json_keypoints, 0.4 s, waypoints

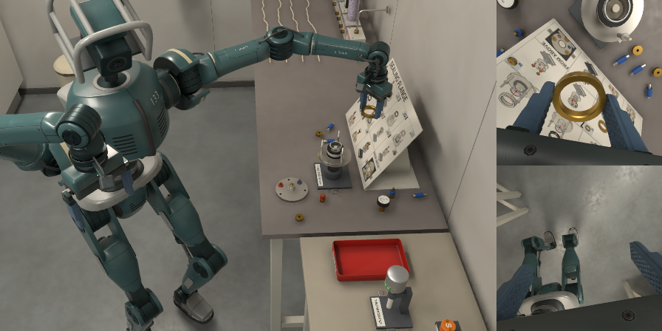R 387 -278 544, 0 0 -100, 0 -100 0, 110. L 438 661 268, 1 0 -100, -98 19 -1, 55. Base. Camera 1115 -591 1337, -51 51 -69, 73 69 -3
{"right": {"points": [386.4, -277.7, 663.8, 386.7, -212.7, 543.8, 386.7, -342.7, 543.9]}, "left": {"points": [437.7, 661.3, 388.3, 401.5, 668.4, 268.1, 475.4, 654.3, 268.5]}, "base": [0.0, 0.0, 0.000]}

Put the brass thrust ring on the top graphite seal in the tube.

{"right": {"points": [387.9, -278.3, 663.3, 387.9, -213.2, 543.3, 387.9, -343.2, 543.3]}, "left": {"points": [439.0, 660.7, 388.6, 407.4, 666.9, 268.5, 471.5, 654.7, 268.7]}, "base": [-27.3, 7.4, -0.001]}
